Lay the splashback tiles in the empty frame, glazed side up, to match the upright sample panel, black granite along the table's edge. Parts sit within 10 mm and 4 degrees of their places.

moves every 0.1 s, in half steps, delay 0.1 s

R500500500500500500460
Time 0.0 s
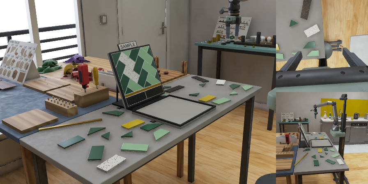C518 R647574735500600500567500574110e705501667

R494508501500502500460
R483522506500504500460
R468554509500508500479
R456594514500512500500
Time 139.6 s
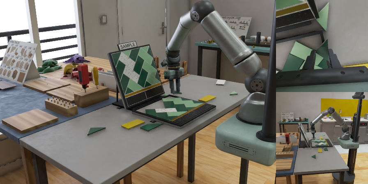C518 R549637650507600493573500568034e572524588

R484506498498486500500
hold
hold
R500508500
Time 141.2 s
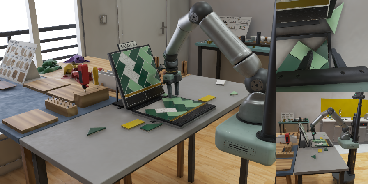C518 R547642649507600493567500574050e570526588

R500492498
R500478498
R510472501500504500500
R525478508500512500500
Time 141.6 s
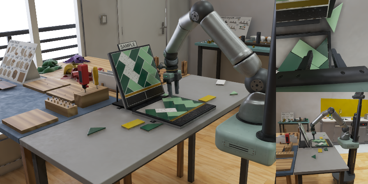C518 R547638649507600493567500574050e571525588

R549488511500524500500
R573496515502534500500
R592498520502542502500
R606500524504548503500
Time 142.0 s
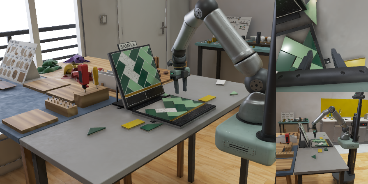C518 R560636652505600493581500559050e576521588

R611500527504552501500
R612500525504552501500e528492518
R612500525504552501500e525496520
R614500525504552501500e527498524
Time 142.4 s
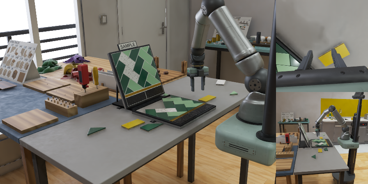C518 R584636657501600494597500523050e583519591

R614500525502552500500
R612500525502552498500
R612500525504552499500
R612502525504552499500
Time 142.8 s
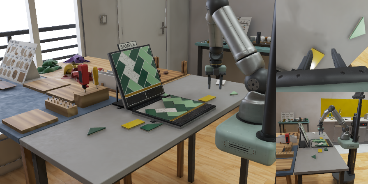C518 R609636663500600497598500483050e589519598

R608510522504548499500
R594518520502544498500
R574520517502536498500
R551518514502524498500
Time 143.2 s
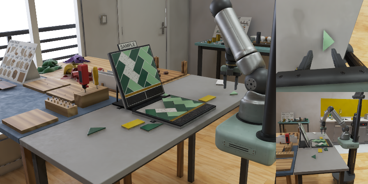C518 R632639667500600499586500449050e596522607

R529518506502512498500
R512522502
R502524500500502500500
R500520500
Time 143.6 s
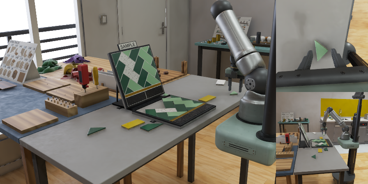C518 R637643669500600500581500442050e598525612

R498512500
hold
R500502500
hold
